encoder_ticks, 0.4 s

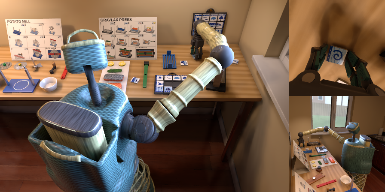R joints 123 33 48 74 -57 -78 79, 898 -293 21, 0 0 -100, -79 -62 0, 62. Torso joints 427. Base. Camera -516 -502 997, 64 29 -71, 38 -92 -4
3443,2422,2589,2892,1396,1165,2951,62,427,0,0,2048

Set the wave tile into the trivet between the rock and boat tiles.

3444,2423,2589,2893,1397,1165,2952,39,427,0,0,2048
